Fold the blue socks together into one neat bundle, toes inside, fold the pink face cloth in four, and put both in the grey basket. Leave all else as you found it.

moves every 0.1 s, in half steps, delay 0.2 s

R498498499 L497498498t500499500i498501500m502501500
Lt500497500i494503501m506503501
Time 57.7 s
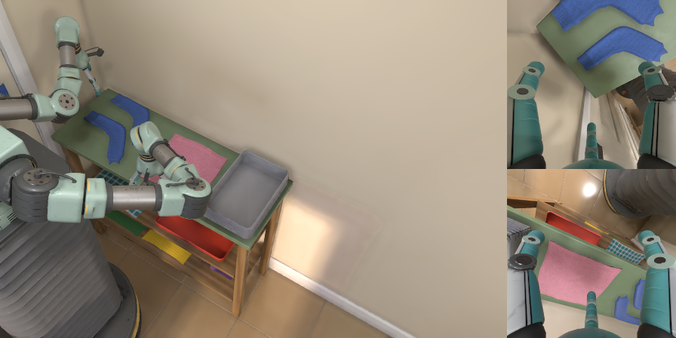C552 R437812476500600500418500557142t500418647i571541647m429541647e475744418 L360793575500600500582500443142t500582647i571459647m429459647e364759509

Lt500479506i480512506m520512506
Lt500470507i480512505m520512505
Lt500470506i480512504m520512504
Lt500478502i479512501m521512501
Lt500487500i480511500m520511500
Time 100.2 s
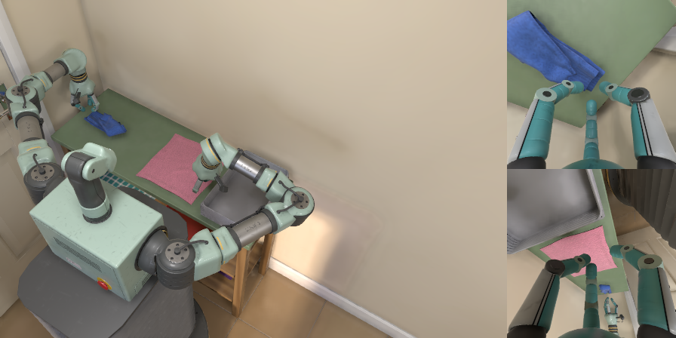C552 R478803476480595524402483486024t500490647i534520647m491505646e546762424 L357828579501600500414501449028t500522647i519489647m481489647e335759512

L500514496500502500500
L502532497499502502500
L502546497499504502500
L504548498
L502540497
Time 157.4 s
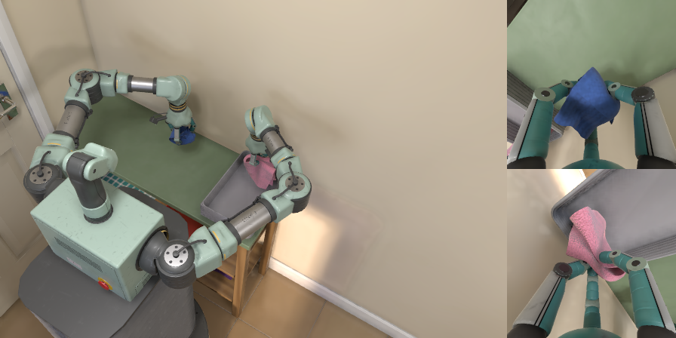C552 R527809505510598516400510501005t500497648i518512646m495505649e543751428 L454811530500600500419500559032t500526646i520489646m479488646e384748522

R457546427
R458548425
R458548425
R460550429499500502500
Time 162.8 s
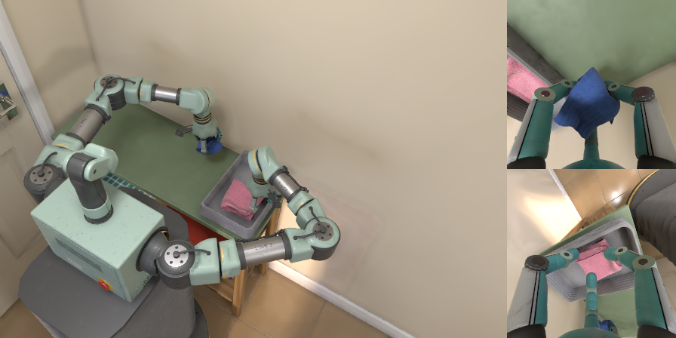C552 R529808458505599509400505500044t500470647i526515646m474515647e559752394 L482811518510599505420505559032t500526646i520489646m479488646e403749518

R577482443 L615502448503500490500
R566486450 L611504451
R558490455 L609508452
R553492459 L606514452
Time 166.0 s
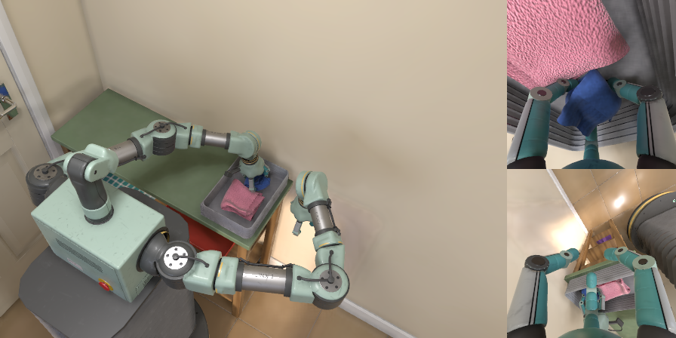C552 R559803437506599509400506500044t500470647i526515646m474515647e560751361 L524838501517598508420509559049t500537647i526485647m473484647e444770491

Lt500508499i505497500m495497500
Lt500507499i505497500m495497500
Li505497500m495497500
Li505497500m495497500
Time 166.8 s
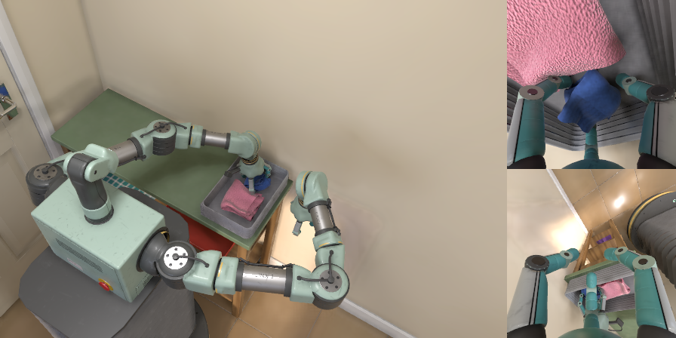C552 R559803437506599509400506500044t500470647i526515646m474515647e560751361 L524838501517598508420509560074t500549646i536479647m462478647e444770491

Lt500497500i502499499m500500499
L497486498i495503499m505503499
L497474498t500498500i500501500m501501499e505480499
L494460499t500499500
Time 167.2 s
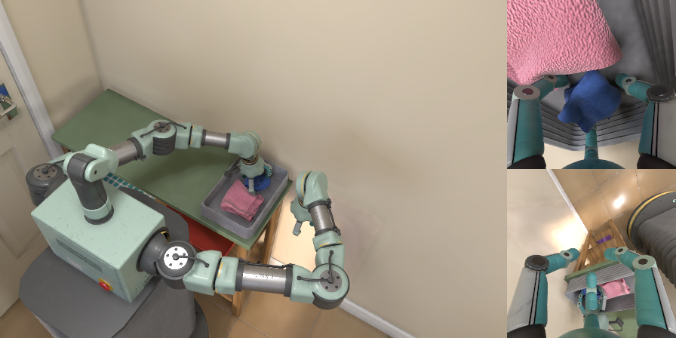C552 R559803437506599509400506500044t500470647i526515646m474515647e560751361 L524838501517598508420509560078t500548646i540477646m459476647e444770491

L494450499m499499500
L490430497i501499500
L485406494
L472390493
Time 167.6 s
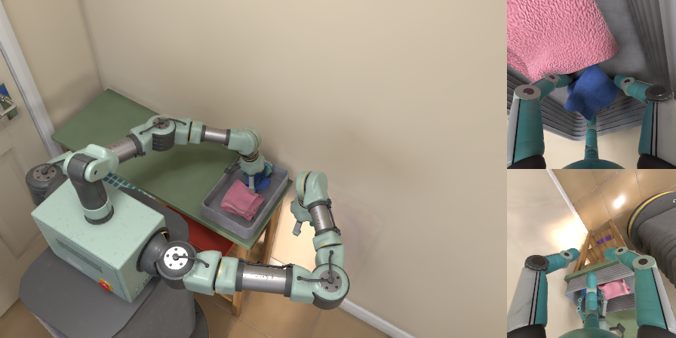C552 R559803437506599509400506500044t500470647i526515646m474515647e560751361 L524832501517598508420509560075t500546646i540478646m460477646e443766492

L455384490
L425398489
L400416489
L376438491
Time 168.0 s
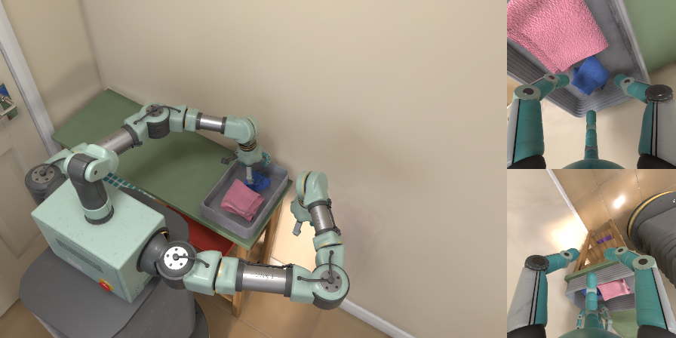C552 R559803437506599509400506500044t500470647i526515646m474515647e560751361 L520816500518598508420509560076t500546646i540477646m460477646e440757497

L364454491
L358462490
L358466490
R498496499 L367470490
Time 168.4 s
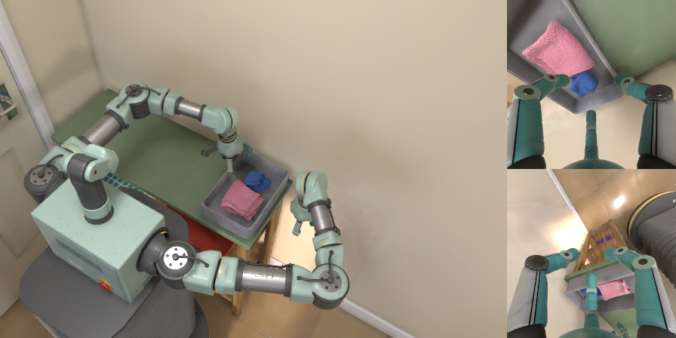C552 R559803437506599509400506500044t500470647i526515646m474515647e560751361 L502806498518598509420510560076t500546646i540477646m460477646e425747508

L380472491
L413480494
L447488495
hold
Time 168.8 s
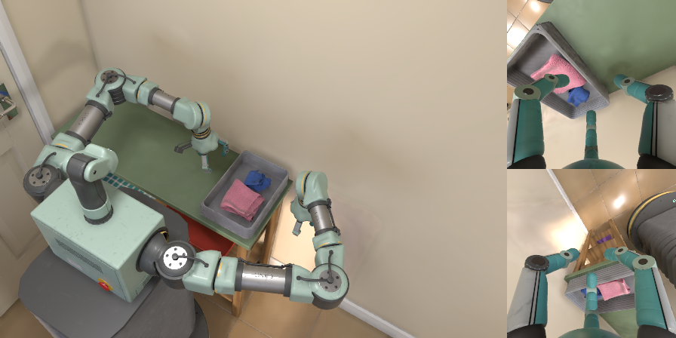C552 R559803437506599509400506500044t500470647i526515646m474515647e560751361 L482801497518598508420510560076t500546646i540477646m460477646e407741516

hold
L498498499
hold
hold
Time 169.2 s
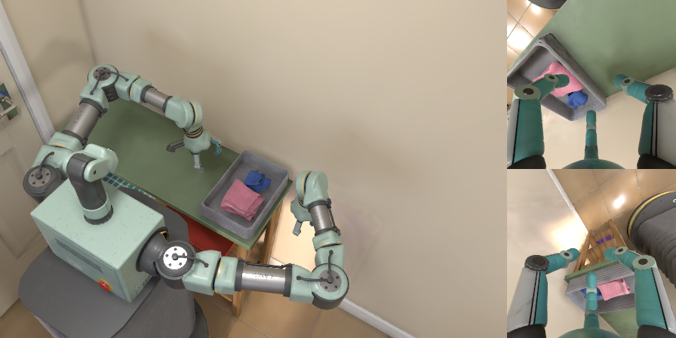C552 R560803437506599509400506500044t500470647i526515646m474515647e560751361 L478800497518598508420509559076t500546646i540477646m460477646e401739517

hold
L498498499
hold
L498500499
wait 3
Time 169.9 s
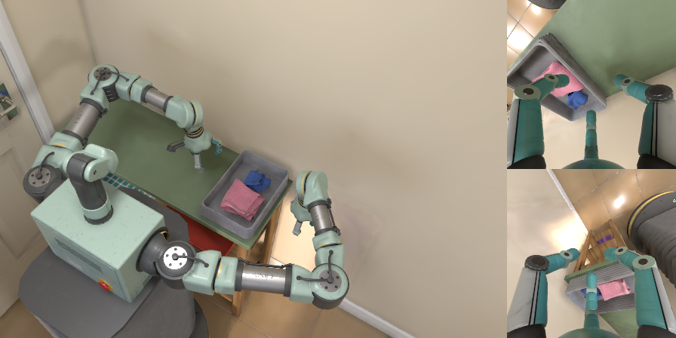C552 R559803437506599509400506500044t500470647i526515646m474515647e560751361 L478801497517598508420509560076t500546646i540477646m460477646e402739517

hold
hold
hold
hold
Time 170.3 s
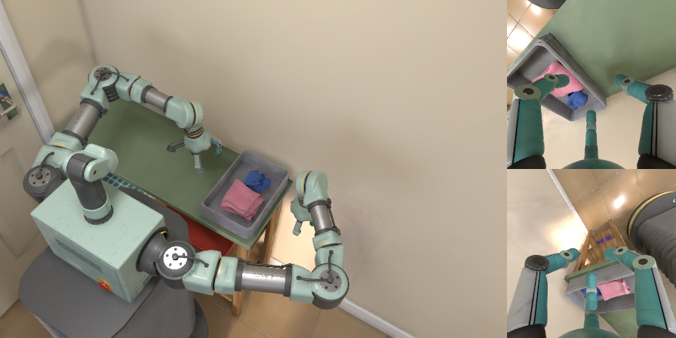C552 R559803437506599509400506500044t500470647i526515646m474515647e560751361 L478801497517598508420509560076t500546646i540477646m460477646e402739517

hold
hold
hold
hold
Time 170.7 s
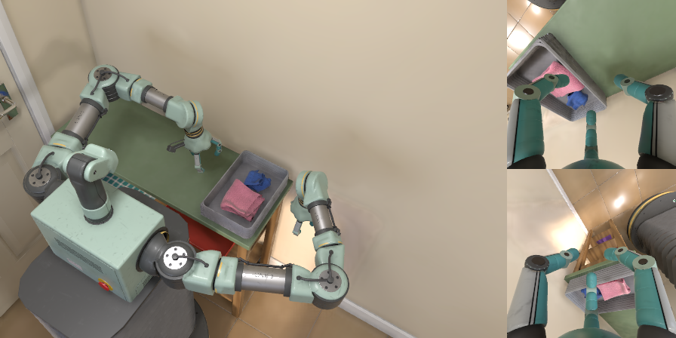C552 R559803437506599509400506500044t500470647i526515646m474515647e560751361 L478801497517598508420509560076t500546646i540477646m460477646e402739517

done
